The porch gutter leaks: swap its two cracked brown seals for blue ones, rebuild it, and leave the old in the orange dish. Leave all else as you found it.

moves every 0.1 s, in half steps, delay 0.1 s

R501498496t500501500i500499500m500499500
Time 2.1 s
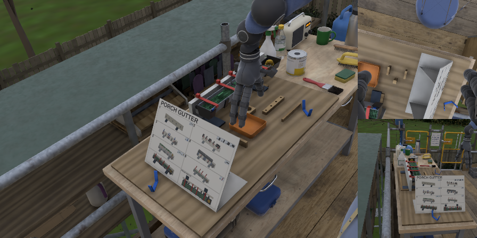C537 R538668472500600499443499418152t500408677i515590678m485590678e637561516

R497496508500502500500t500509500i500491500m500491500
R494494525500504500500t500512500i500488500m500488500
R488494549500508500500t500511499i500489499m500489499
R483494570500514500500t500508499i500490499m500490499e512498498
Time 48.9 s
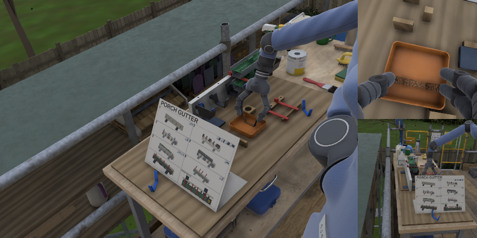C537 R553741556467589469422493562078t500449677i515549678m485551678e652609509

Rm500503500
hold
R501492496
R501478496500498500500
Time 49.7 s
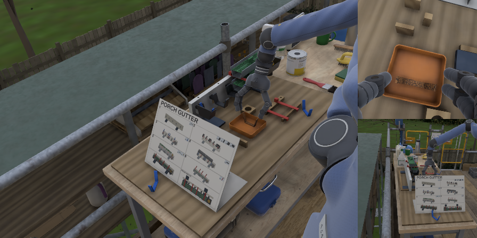C537 R553733556468589468420493560089t500443677i515555678m485555678e652605507

R486390488500478500500
R479392482500472500500
R471394477498468500500
R462398472498464500500
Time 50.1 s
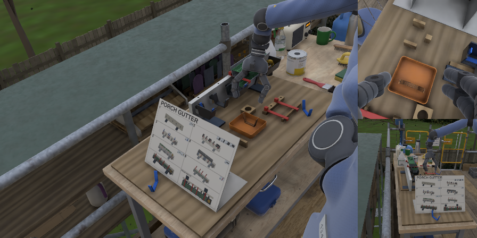C537 R551713554473590465413492549090t500443677i515555678m485555678e647591504

R455402466498464500500
R446410459498466500500
R439418452498466502500
R430430444498464502500
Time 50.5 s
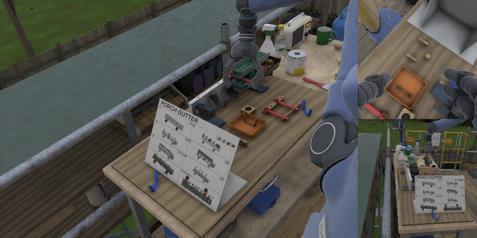C537 R542692548483590459403493525090t500443677i515555678m485555678e633576502

R424440441498464500500e397446498
R421454439498466500500e395452497
R417464434498466500500
R416474432498466502500
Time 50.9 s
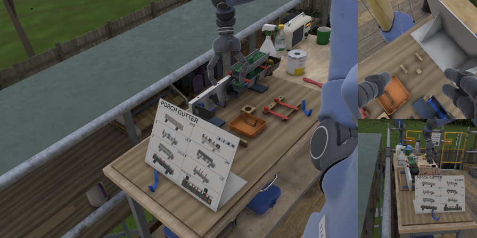C537 R527679536495590456400494498090t500443677i515555678m485555678e614564500

R414482431500466502500
R414488431500466502500
R414494431498466502500
R414496431498468502500
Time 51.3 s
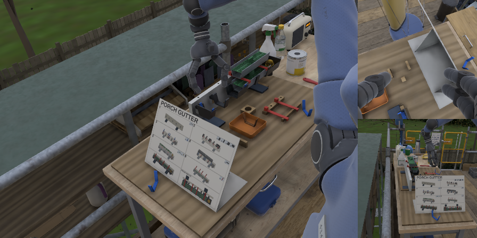C537 R506674520509590457405494469090t500443677i515555678m485555678e593557498

R412498431500468502500
R414500429500466502500
R414504429500466502500e388502488
R414508431500468502500e392512491
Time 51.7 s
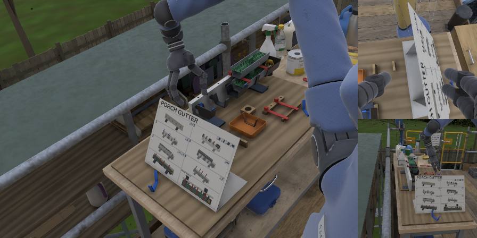C537 R487675505520589460416494446090t500443677i515555678m485555678e570553494

R415516434500468502500e391524497
R417526434500466502500e390528492
R419536434498466502500e390536492
R425546439500466502500e389534484
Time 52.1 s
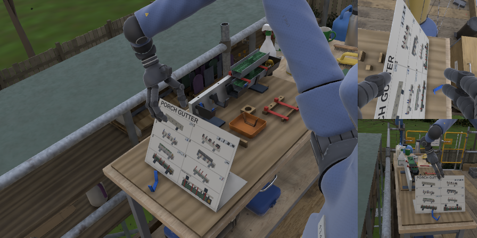C537 R468679491530589466433495426090t500443677i515555678m485555678e547555491

R430558444500468502500e391542484
R438568447500468502500e397550487
R446580455500466502500e404562495
R457590463500466502500e409566498
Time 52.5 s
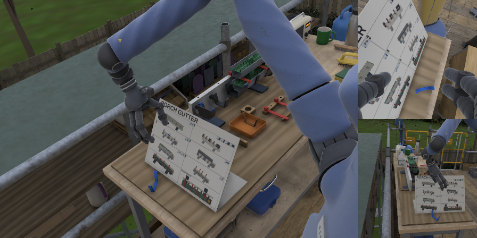C537 R454690480537589473451494413090t500443677i515555678m485555678e524563487

R464596470500468502500e416564493
R473600477500472502500e428574505
R483602481500476502500e440576509
R492604489499480504500
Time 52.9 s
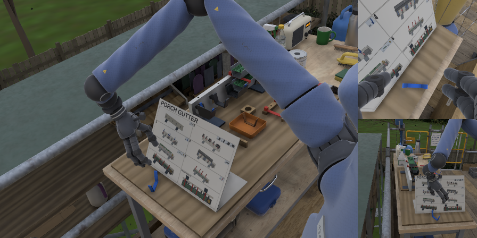C537 R444710473543589483474494404090t500443677i515555678m485555678e506576485

R495598493501484504500
R499576496502490502500
R501552496
R502524498
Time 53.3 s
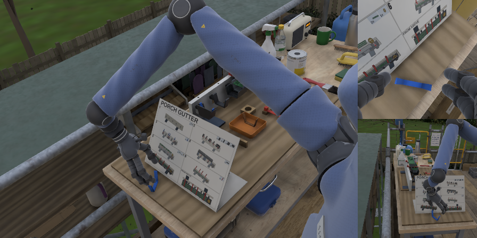C537 R442733471545589489488493401090t500443677i515555678m485555678e496588485

R504504499500500502500
R502496498
hold
hold
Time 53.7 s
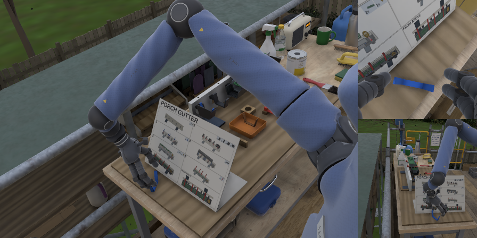C537 R442738471544589489489493401090t500443677i515555678m485555678e495590486

hold
R502508502500502500500
R501518504500504500500
R502522502
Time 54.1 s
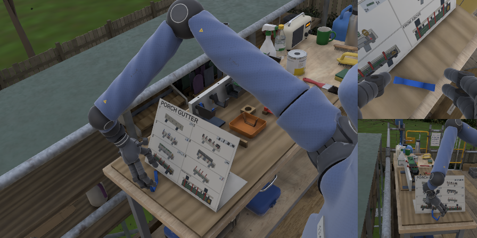C537 R442739471544589489488493401090t500443677i515555678m485555678e495590486

R502516500
R502510498
R503504496
hold
